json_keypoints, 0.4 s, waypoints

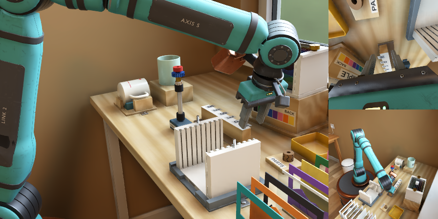R 550 -444 841, 13 35 -93, -94 35 0, 44. Base. Camera -186 -886 1214, 65 67 -36, 70 -71 -7
{"arm": {"points": [535.0, -485.7, 952.8, 580.5, -455.1, 841.3, 520.5, -432.8, 841.3]}, "base": [0.0, 0.0, 0.000]}

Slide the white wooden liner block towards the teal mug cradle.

{"arm": {"points": [541.5, -465.5, 903.5, 587.4, -434.7, 792.3, 527.3, -412.4, 792.1]}}
